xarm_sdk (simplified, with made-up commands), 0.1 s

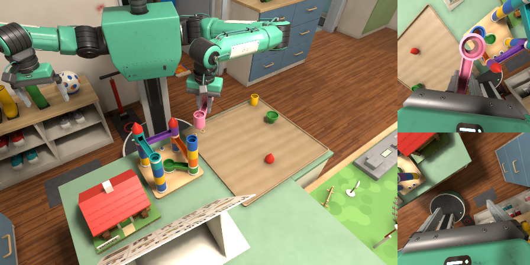R 451 -352 1071, 0 0 -100, 0 -100 0, 110. L 565 162 1022, -1 0 -100, -46 -89 0, 23. Base. Camera 1192 1 1561, -68 15 -71, 23 97 -1
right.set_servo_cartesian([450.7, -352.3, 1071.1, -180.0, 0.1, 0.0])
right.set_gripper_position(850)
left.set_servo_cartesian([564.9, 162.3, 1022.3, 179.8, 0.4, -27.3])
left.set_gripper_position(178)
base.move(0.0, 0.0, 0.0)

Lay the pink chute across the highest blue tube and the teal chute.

right.set_servo_cartesian([450.9, -352.5, 1070.9, -180.0, 0.1, 0.0])
left.set_servo_cartesian([593.4, 127.6, 1031.6, 180.1, 0.2, -43.1])
left.set_gripper_position(101)
